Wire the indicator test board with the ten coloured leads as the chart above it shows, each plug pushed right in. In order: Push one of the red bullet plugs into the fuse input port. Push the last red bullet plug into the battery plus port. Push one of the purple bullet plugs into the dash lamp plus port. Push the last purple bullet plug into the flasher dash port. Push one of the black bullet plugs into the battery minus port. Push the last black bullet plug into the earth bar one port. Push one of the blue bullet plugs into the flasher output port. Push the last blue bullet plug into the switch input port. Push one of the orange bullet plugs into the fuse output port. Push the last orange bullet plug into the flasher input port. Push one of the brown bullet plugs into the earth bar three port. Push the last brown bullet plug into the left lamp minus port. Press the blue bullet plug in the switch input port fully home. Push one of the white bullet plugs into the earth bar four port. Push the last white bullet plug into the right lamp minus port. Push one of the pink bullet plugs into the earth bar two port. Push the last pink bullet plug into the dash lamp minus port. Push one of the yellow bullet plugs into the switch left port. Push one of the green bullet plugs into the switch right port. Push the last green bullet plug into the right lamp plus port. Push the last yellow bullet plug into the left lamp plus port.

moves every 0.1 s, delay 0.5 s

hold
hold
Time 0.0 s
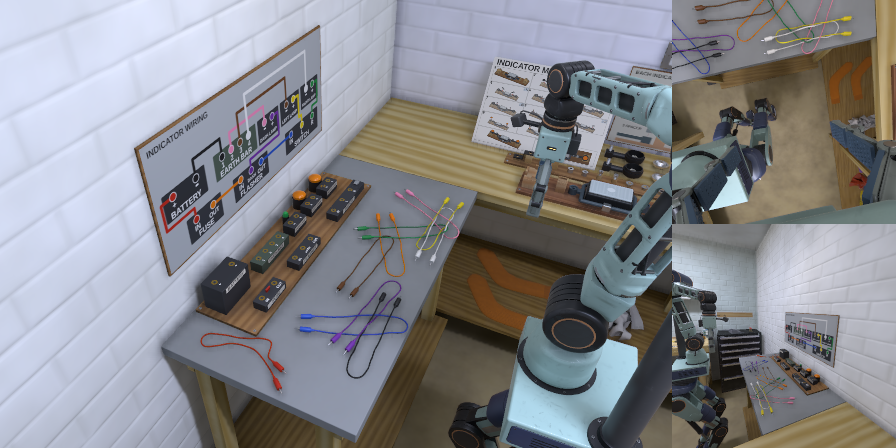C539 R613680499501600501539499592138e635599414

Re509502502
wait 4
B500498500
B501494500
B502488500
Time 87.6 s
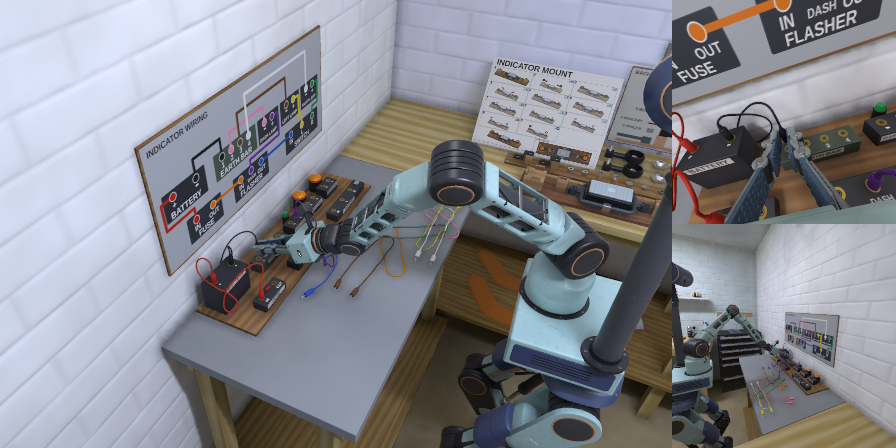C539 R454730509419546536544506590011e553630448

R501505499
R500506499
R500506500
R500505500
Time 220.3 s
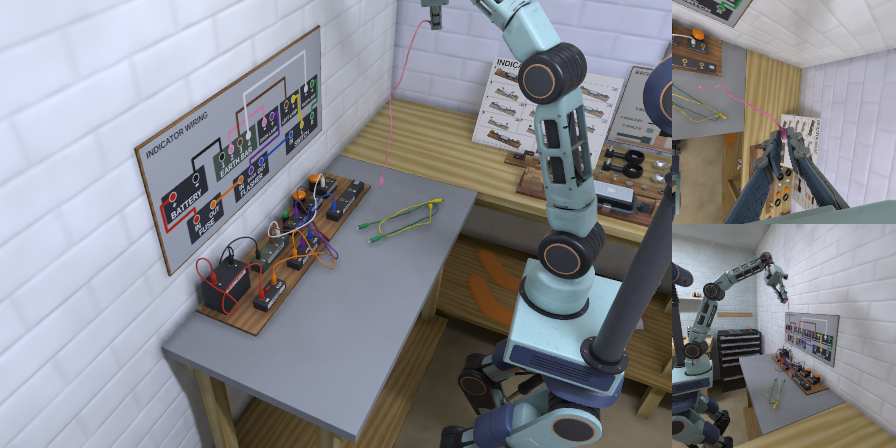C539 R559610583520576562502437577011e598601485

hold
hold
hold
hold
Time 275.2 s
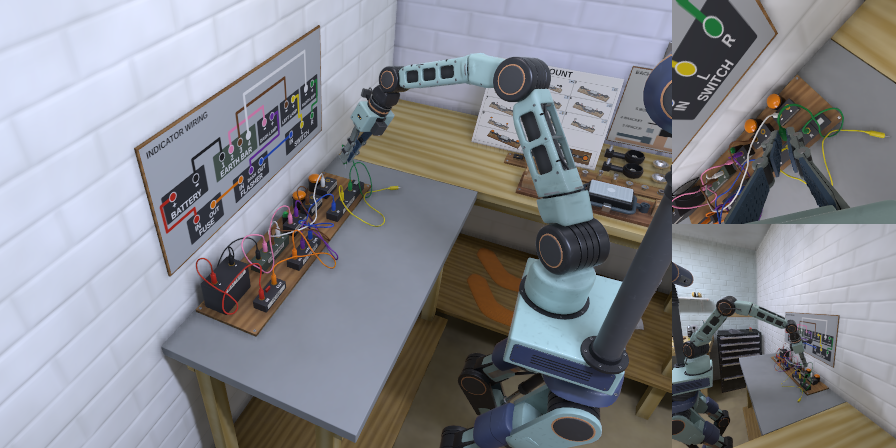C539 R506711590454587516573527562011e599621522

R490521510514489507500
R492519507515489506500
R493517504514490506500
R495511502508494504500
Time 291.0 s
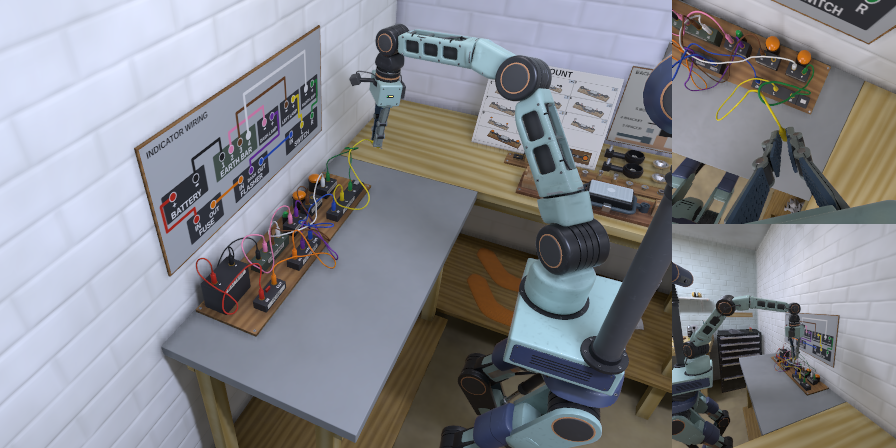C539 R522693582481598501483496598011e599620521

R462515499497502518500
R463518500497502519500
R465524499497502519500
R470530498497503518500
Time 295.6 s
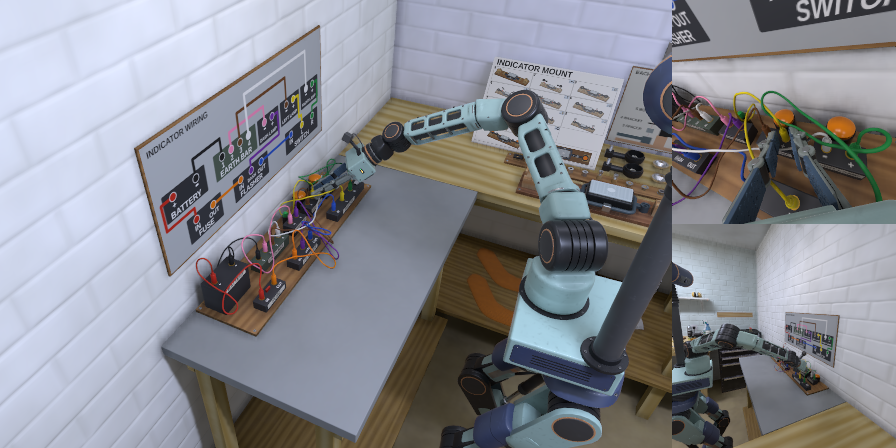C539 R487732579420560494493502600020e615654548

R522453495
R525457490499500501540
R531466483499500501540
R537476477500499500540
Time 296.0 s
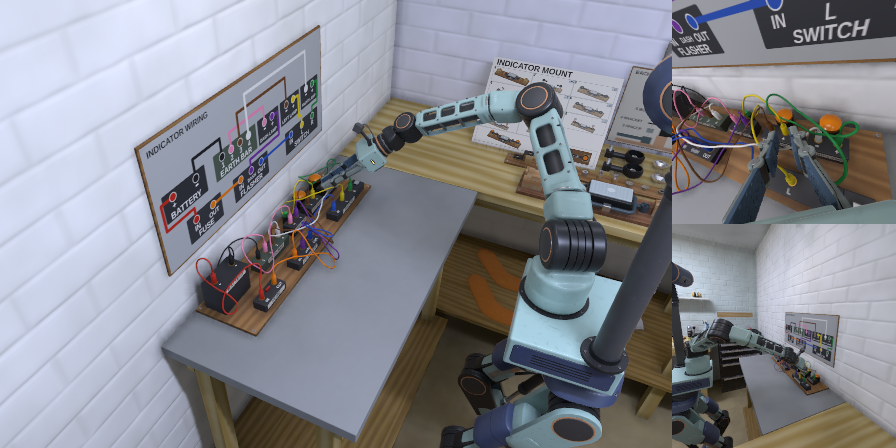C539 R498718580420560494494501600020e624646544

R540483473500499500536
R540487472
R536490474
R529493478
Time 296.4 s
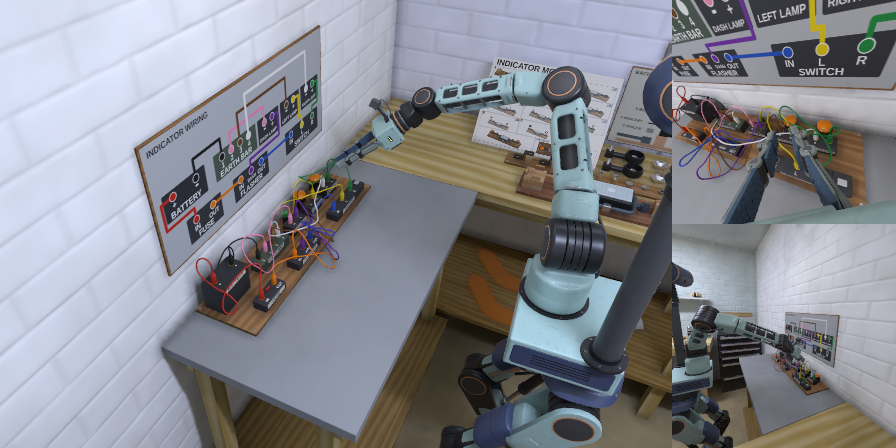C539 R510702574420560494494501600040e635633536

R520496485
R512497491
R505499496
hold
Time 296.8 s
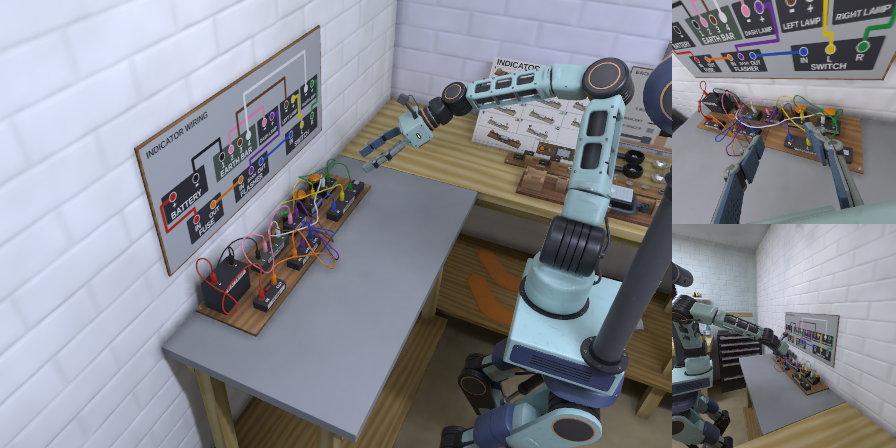C539 R527696563420560495494501600069e651624524

hold
hold
hold
hold
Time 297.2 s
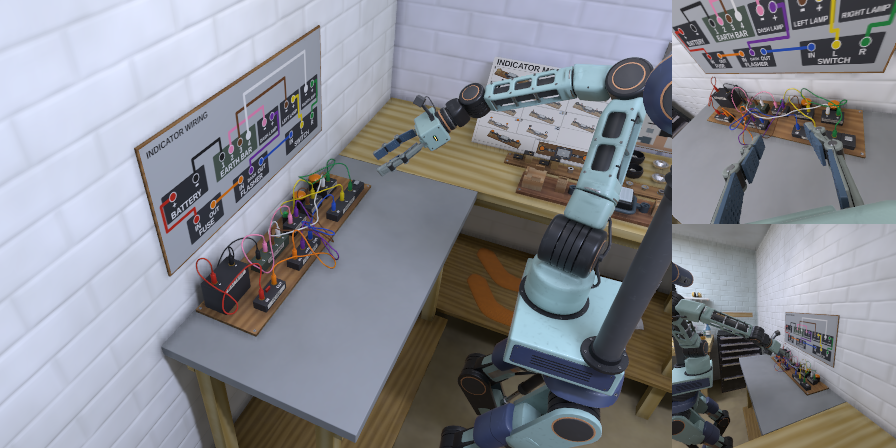C539 R532695560420560494494501600069e657622519

hold
hold
hold
hold
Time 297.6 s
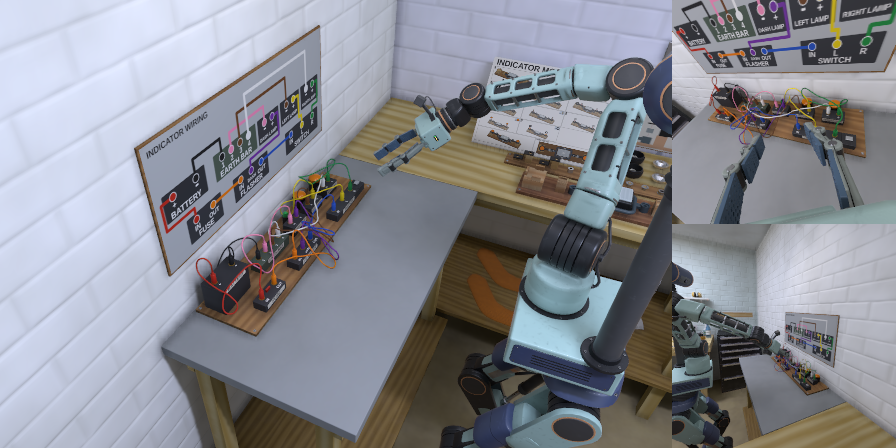C539 R532695560420560494493501600069e657623519

hold
hold
hold
hold
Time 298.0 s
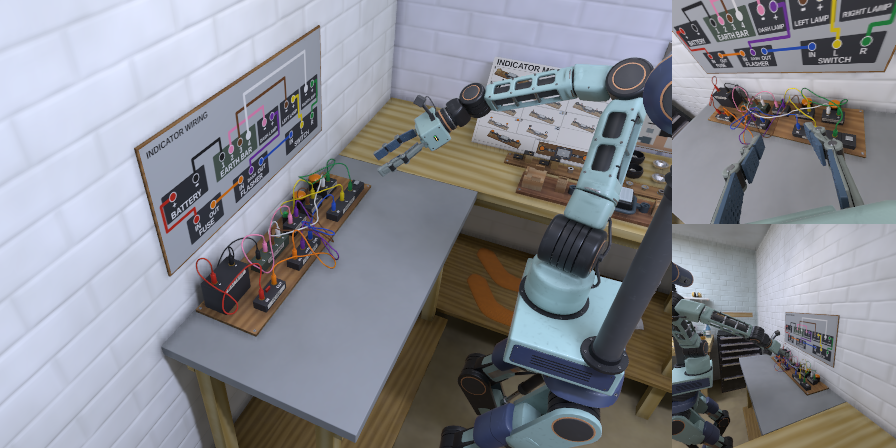C539 R532695560420560494493501600069e657623519

hold
hold
hold
hold
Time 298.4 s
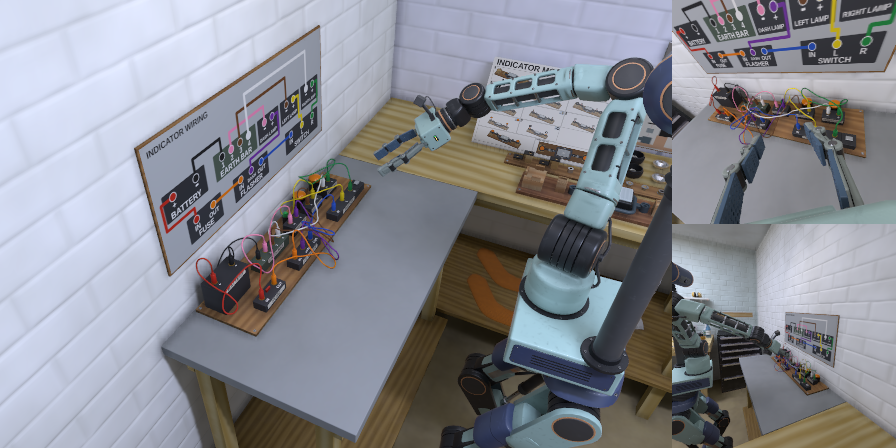C539 R532695560420560494493501600069e657623519

done
